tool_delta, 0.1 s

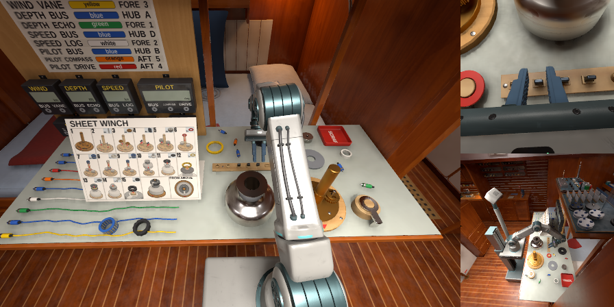R 117 596 522, 2 71 -70, -100 0 -2, 24. Base. Head -1 47. Camera 647, 0 73 68, 100 0 0

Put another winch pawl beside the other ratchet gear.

R490500510500500500500 B500500500
